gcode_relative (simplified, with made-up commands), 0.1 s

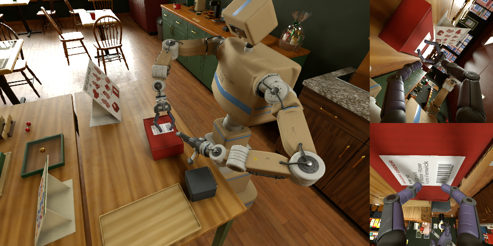R 436 2 97, 1 51 -86, -100 -2 -3, 38, tips 0 -27 146, 0 28 146. L 396 174 186, 37 -87 -33, 62 -4 79, 39, tips 0 29 146, 0 -27 147. Base. Camera 589 769 825, -25 -71 -66, -95 31 2

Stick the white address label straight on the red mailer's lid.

T1 G91 G1 X1.4 Y-19.4 Z2.5 A0.0 B0.0 C0.0 S44.2
T2 G91 G1 X0.0 Y0.0 Z0.0 A0.0 B0.0 C0.0 S39.7
